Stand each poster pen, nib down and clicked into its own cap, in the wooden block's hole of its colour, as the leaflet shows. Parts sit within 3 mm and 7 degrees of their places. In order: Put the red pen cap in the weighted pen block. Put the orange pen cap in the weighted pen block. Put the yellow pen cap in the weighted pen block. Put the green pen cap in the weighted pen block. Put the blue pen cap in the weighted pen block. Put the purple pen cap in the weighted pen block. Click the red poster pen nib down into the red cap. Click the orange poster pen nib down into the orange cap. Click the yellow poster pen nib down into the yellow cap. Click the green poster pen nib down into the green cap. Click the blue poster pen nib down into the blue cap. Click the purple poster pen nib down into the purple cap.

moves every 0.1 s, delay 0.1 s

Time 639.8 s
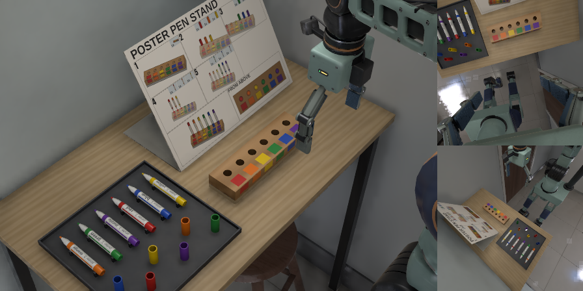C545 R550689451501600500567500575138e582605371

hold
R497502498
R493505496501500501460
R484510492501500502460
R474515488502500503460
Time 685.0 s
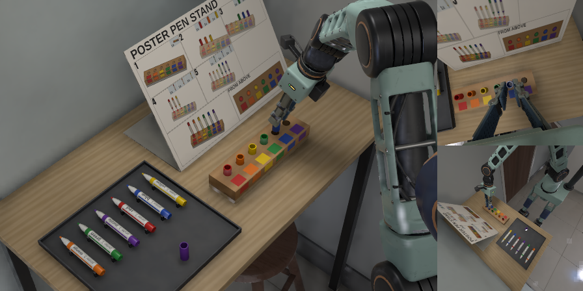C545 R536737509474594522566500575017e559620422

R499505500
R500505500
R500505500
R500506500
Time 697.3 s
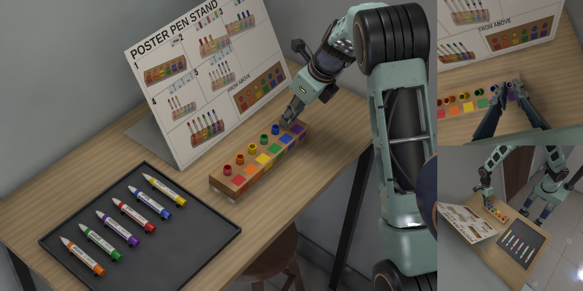C545 R543745517474594523566500575017e560626431

hold
hold
R500498500
R500493500
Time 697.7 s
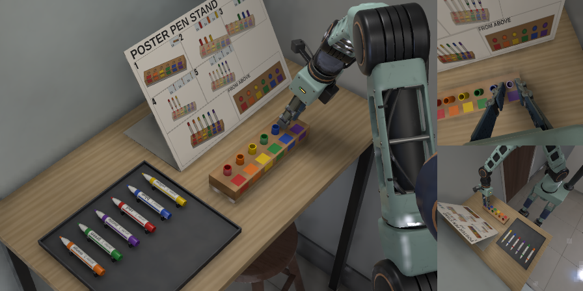C545 R543745517474594523566500575028e560626431

R496487497501497499500
R490482492504491497500
R482482485508482495500
R472483478512472493500
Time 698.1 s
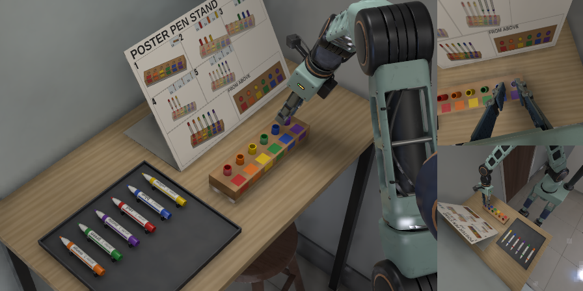C545 R539738514474593526555492583028e560622424

R465487472516465491500
R459490468518460490500
R457492466519457490500
R456492465520456490500
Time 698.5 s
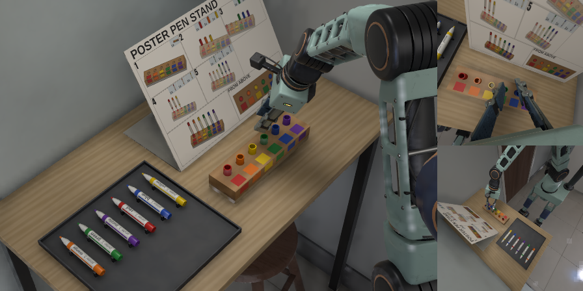C545 R521734500470589533497464593028e562614413

R457493465519457489500
R457495465519457488500
R456499466521458488500
R457503466522460487500
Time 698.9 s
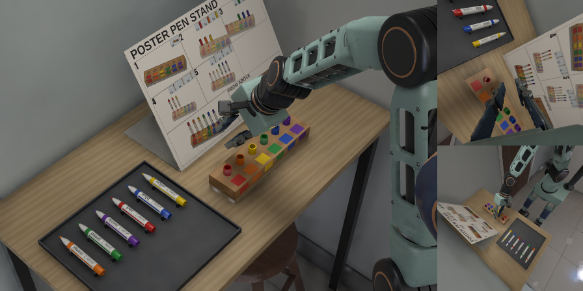C545 R505731487463585537444448564028e564612407

R458507466523462486500
R456511466524463485500
R457513467524464485500
R458513466524465485500e463505486
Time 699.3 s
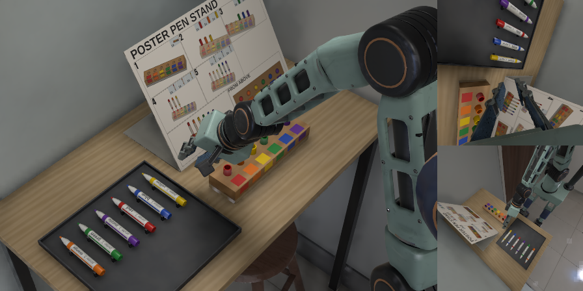C545 R484736471457579544411455494028e553612402

R461512468524467485500e465506487
R465512471522469486500e467508488
R466512474520471488500e466509484
R472512477517476490500e466510481
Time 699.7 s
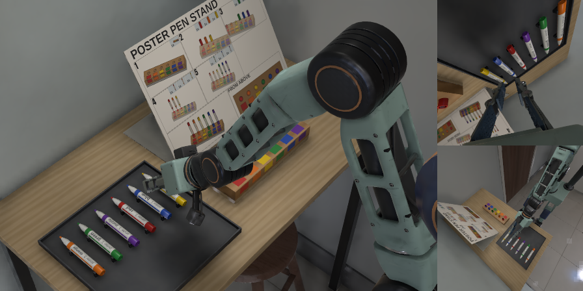C545 R468741459451573548420484442028e538615396

R477512480514480492500e468511480
R485510488509487495500e476509485
R493508495503494498500e486506492
Re494503497
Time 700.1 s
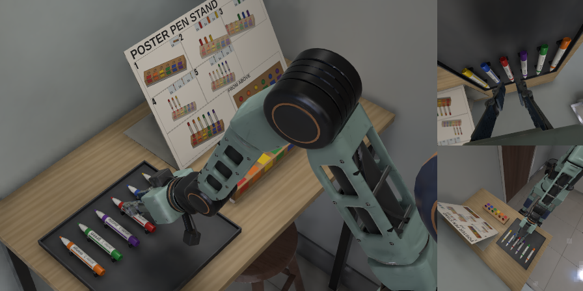C545 R461745453447571547433500425028e528618390

R500501500500500500500
hold
hold
hold
R500505500
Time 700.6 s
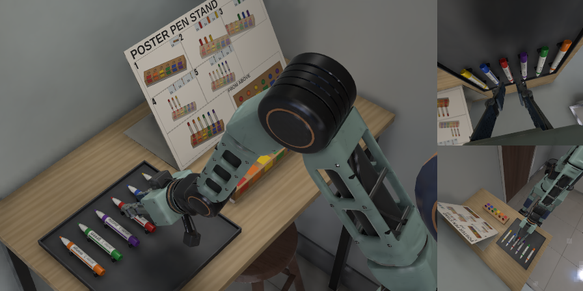C545 R461746453447571547434500425028e527619389

R500510500
R499515500e485510499
R499518500e480513497
R500516499
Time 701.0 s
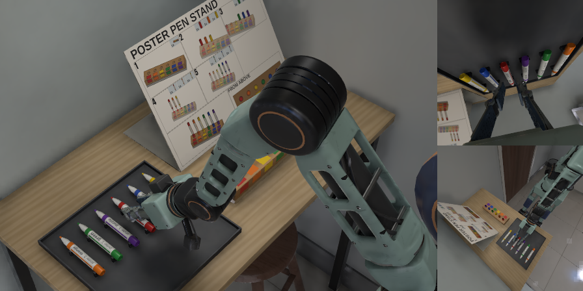C545 R461750453447571547434500425028e523621390

R500511500
R501506500
hold
hold
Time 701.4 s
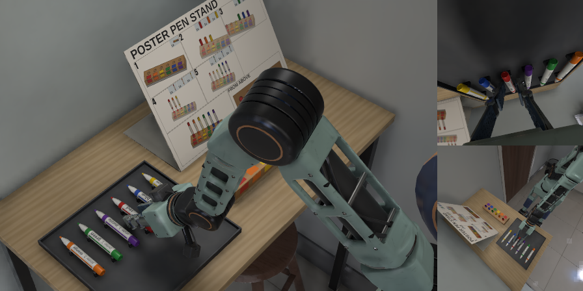C545 R461755453447571547434500425028e518625390

R500500500500500500472
hold
hold
hold
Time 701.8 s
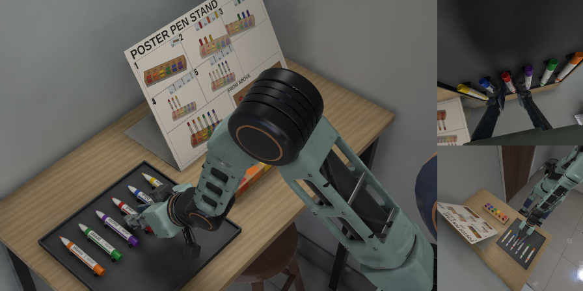C545 R461755453447571547434500425019e518625390

hold
hold
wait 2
R500495500500501500500e501498493
R501490501499502501500e504495491
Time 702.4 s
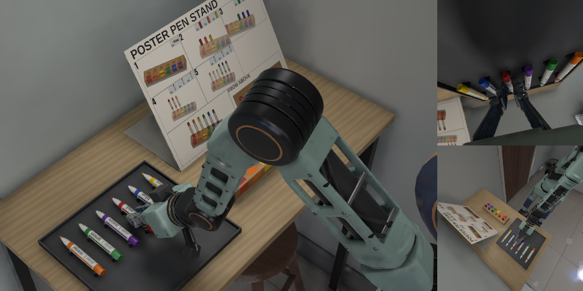C545 R461755453447571547434500425013e518625390

R505485502495506504500e510490493
R510481505491513508500e517487497
R516480508485521513500e526484506
R521482511479527518500e532484515
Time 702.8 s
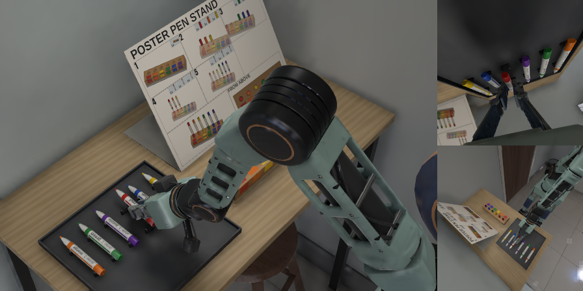C545 R464748454448571547424487436013e525619388

R524483513476531521500e536484520
R525484513475532522500e537486518
R525484513474534523500e537488515
R526484513474534523500
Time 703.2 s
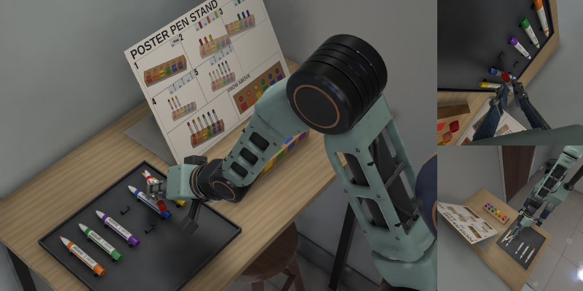C545 R474740460447571547417446488013e541613395

R526484514474533522500
R526485514474534523500
R526485514474535523500
R526484513474535523500
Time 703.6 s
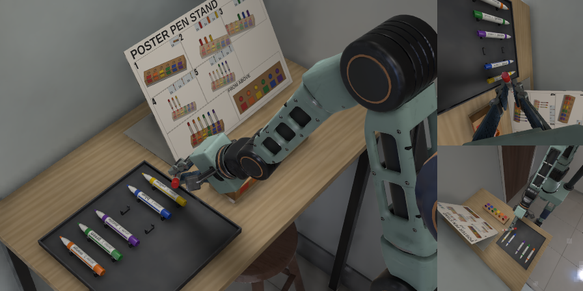C545 R484734465447571547443430543013e553610397

R526484513474533522500
R525486513475532521500
R522487513478530520500
R521487512479529519500
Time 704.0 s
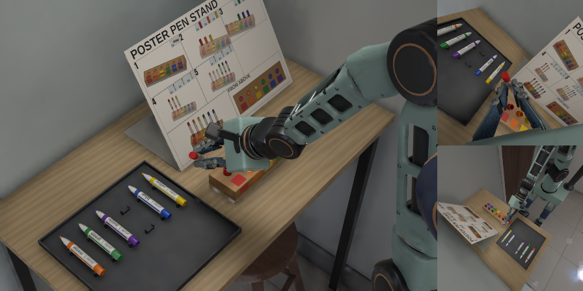C545 R496727471448571547505448585013e568607396

R521488510479528518500
R521489511479527518500e523499498
R520492511481526517500e524501502
R517497510484522514500e519502504
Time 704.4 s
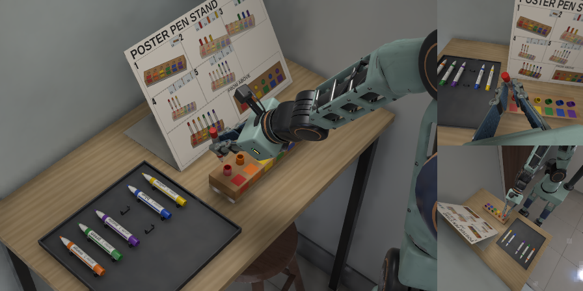C545 R505722475448572547550481585013e577607394

R511501506489515510500
R505503503494507505500
hold
hold
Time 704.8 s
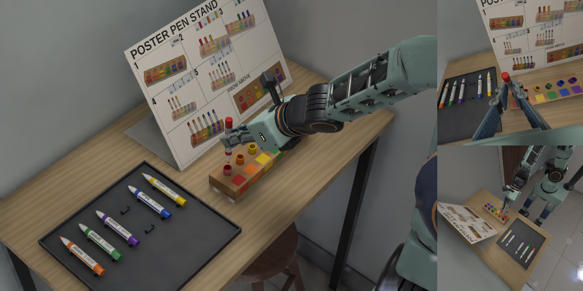C545 R509722477448572546566499575013e580608396

hold
hold
hold
R499501499
R499504499
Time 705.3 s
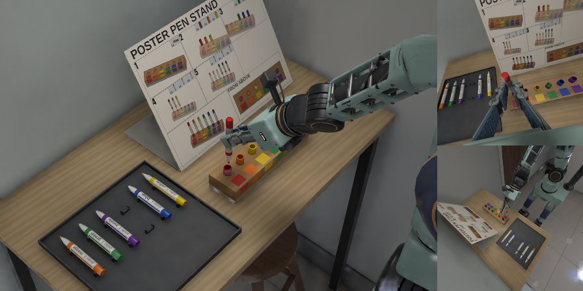C545 R509723477448572546566500575013e580608396

R499508500
R498512500
R499514500500501500500
R500514500
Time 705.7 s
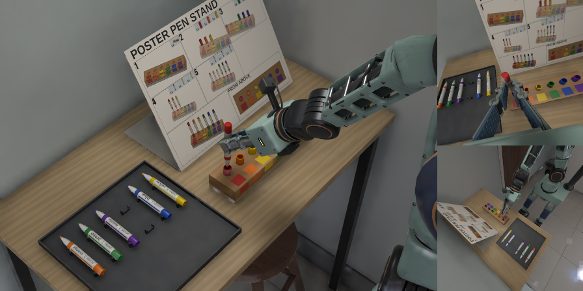C545 R509727477448572546566500575013e577609400

R500513500
R500512500
R501510500
R501508500
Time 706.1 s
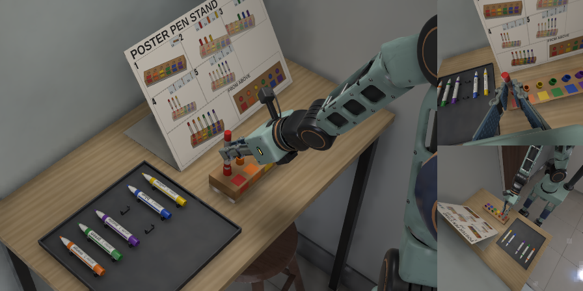C545 R509733477448572547567500574013e575610404

R500506500
R500506500500500500500
hold
hold
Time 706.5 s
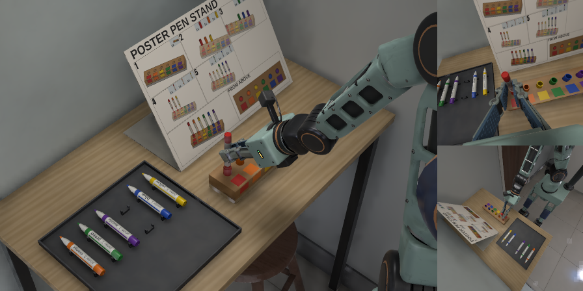C545 R509733477447571547567499575013e574610405

R500503500
R500502500499500499514
R500501500
hold
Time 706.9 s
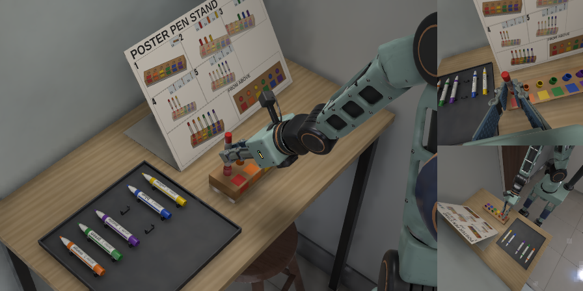C545 R509734477448571547567499575020e574610405

hold
hold
R503499497
R506497494
R508495489498502502500
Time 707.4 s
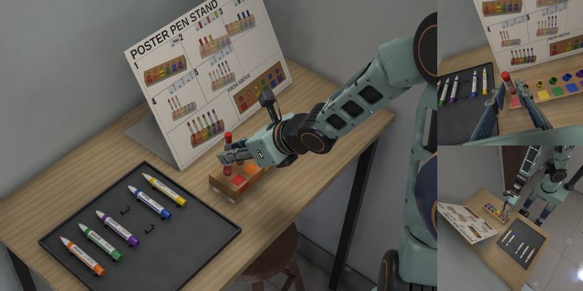C545 R509733477448571547567500575028e575610404

R507495485496505504500
R499497481492511507500
R488499478486518512500
R475503478481525517500
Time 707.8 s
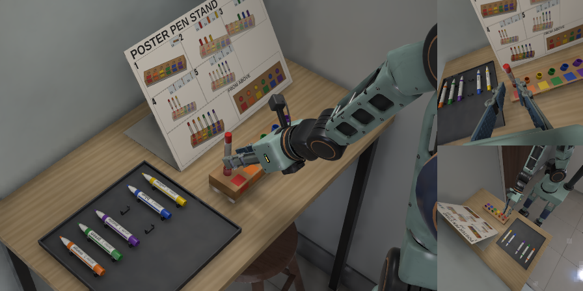C545 R510731469448571547575512565028e574607397

R466505478478530520500
R461507477476531521500
R461507477475532521500
R461507478476532521500
